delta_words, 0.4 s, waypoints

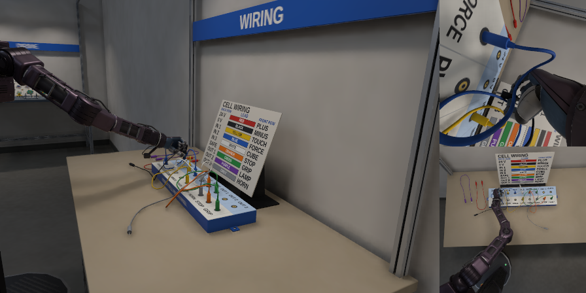R -129 382 1326, 84 47 -27, 30 0 95, 2, tips 15 28 90, 18 48 92, 6 38 52, -9 37 47, -18 35 43. Base. Camera 481, 1 25 97, 100 -3 0

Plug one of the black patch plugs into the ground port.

R down 6 away 3 close 2t501508496i499491495m500500501r500500500l500500500 B500500500
